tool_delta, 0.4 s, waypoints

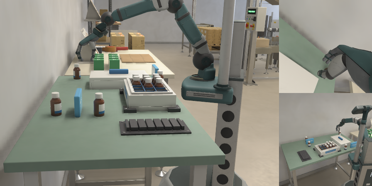R -275 264 1688, 0 100 -1, -100 0 -6, 37, tips 15 21 125, 21 73 126, 4 73 125. Base. Camera 393, 0 26 97, 100 -2 0

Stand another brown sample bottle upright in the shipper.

R408566510499499514499t500500500i500500500m500500500 B500500500
